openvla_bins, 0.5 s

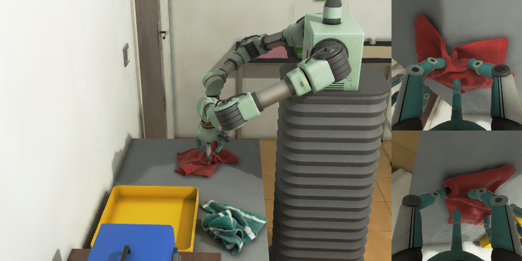R 74 25 2245, 0 98 22, -10 22 -97, 51, tips 0 -34 146, 29 17 146, -29 17 146. L 59 91 2114, 5 76 65, -9 65 -76, 51, tips 0 33 146, 29 -17 147, -29 -17 147. Base. Camera 1891, -2 -89 -45

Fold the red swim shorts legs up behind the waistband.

125 85 109 141 89 112 92 128 128 128 128 128 128 128 128 128 124 97 87 118 163 154 90 128 128 128 128 128 128 128 128 128 128 128 128
